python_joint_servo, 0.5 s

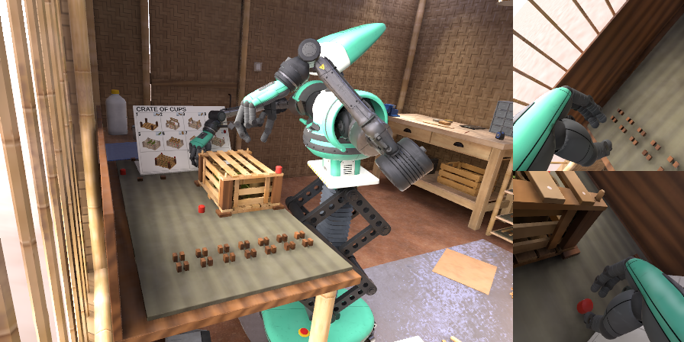R joints 73 65 -75 104 86 -47 -12, 521 -206 61, 1 1 -100, 68 73 2, 30, tips 15 25 125, 24 69 126, 6 69 125, -10 40 66, -22 39 59. L joints -4 79 53 120 86 -98 21, 388 407 333, 0 0 -100, -100 1 0, 25, tips 15 -27 125, 23 -67 125, 7 -66 126, -10 -40 66, -21 -39 59. Torso joints 242. Base. Camera 507 1180 512, -15 -93 -32, -99 14 8
right.servo_j([1.269, 1.139, -1.316, 1.819, 1.496, -0.828, -0.208])
right.gripper.move(0.030)
right.move_thumb(0.015, 0.025, 0.125)
right.move_index(0.024, 0.069, 0.126)
right.move_middle(0.006, 0.069, 0.125)
right.move_ring(-0.010, 0.040, 0.066)
right.move_little(-0.022, 0.039, 0.059)
left.servo_j([-0.063, 1.372, 0.922, 2.100, 1.495, -1.705, 0.363])
left.gripper.move(0.025)
left.move_thumb(0.015, -0.027, 0.125)
left.move_index(0.023, -0.067, 0.125)
left.move_middle(0.007, -0.066, 0.126)
left.move_ring(-0.010, -0.040, 0.066)
left.move_little(-0.021, -0.039, 0.059)
torso.move(0.242)
base.move(0.000, 0.000, 0.000)

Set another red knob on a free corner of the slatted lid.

right.servo_j([1.260, 1.134, -1.320, 1.815, 1.486, -0.817, -0.207])
right.gripper.move(0.038)
right.move_thumb(0.015, 0.021, 0.125)
right.move_index(0.024, 0.073, 0.126)
right.move_middle(0.006, 0.073, 0.125)
right.move_little(-0.021, 0.039, 0.058)
left.gripper.move(0.024)
